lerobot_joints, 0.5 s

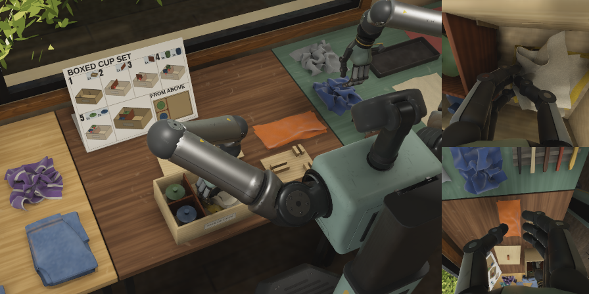R joints 142 44 -129 108 -72 37 -32, 501 -251 245, 0 14 -99, -100 -1 0, 24, tips 0 -22 145, 23 20 146, 0 20 146, -23 20 147. L joints 123 47 -138 136 -73 -2 -99, 368 315 40, 0 23 -97, 1 -97 -23, 0, tips 0 7 146, 23 0 146, 0 -11 149, -23 3 145. Torso joints 612. Base. Camera -522 776 1554, 55 -30 -78, -42 -91 5
{"right_j1.pos": 141.6, "right_j2.pos": 43.9, "right_j3.pos": -129.0, "right_j4.pos": 107.6, "right_j5.pos": -72.3, "right_j6.pos": 37.4, "right_j7.pos": -31.7, "right_grip.pos": 19, "right_thumb_x.pos": 0.0, "right_thumb_y.pos": -21.7, "right_thumb_z.pos": 144.8, "right_index_x.pos": 23.0, "right_index_y.pos": 20.0, "right_index_z.pos": 146.3, "right_middle_x.pos": 0.0, "right_middle_y.pos": 20.1, "right_middle_z.pos": 146.2, "right_ring_x.pos": -23.0, "right_ring_y.pos": 20.3, "right_ring_z.pos": 146.6, "left_j1.pos": 123.4, "left_j2.pos": 47.0, "left_j3.pos": -137.6, "left_j4.pos": 136.4, "left_j5.pos": -72.6, "left_j6.pos": -2.1, "left_j7.pos": -99.2, "left_grip.pos": 0, "left_thumb_x.pos": 0.0, "left_thumb_y.pos": 6.5, "left_thumb_z.pos": 145.6, "left_index_x.pos": 23.0, "left_index_y.pos": -0.3, "left_index_z.pos": 145.5, "left_middle_x.pos": 0.0, "left_middle_y.pos": -10.6, "left_middle_z.pos": 148.8, "left_ring_x.pos": -23.0, "left_ring_y.pos": 3.1, "left_ring_z.pos": 145.2, "t1.pos": 612.1, "forward.pos": 0.0, "left.pos": 0.0, "turn_left.pos": 0.0}

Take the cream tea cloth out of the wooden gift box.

{"right_j1.pos": 141.6, "right_j2.pos": 44.0, "right_j3.pos": -129.0, "right_j4.pos": 107.6, "right_j5.pos": -72.3, "right_j6.pos": 37.4, "right_j7.pos": -31.7, "right_grip.pos": 19, "right_thumb_x.pos": 0.0, "right_thumb_y.pos": -22.4, "right_thumb_z.pos": 144.5, "right_index_x.pos": 23.0, "right_index_y.pos": 20.1, "right_index_z.pos": 146.2, "right_middle_x.pos": 0.0, "right_middle_y.pos": 20.8, "right_middle_z.pos": 146.1, "right_ring_x.pos": -23.0, "right_ring_y.pos": 20.4, "right_ring_z.pos": 146.6, "left_j1.pos": 125.4, "left_j2.pos": 47.3, "left_j3.pos": -135.7, "left_j4.pos": 137.6, "left_j5.pos": -73.0, "left_j6.pos": 0.8, "left_j7.pos": -98.4, "left_grip.pos": 0, "left_thumb_x.pos": 0.0, "left_thumb_y.pos": -3.8, "left_thumb_z.pos": 140.9, "left_index_x.pos": 23.0, "left_index_y.pos": 1.1, "left_index_z.pos": 145.0, "left_middle_x.pos": 0.0, "left_middle_y.pos": 0.1, "left_middle_z.pos": 144.9, "left_ring_x.pos": -23.0, "left_ring_y.pos": 3.9, "left_ring_z.pos": 144.9, "t1.pos": 612.1, "forward.pos": 0.0, "left.pos": 0.0, "turn_left.pos": 0.0}
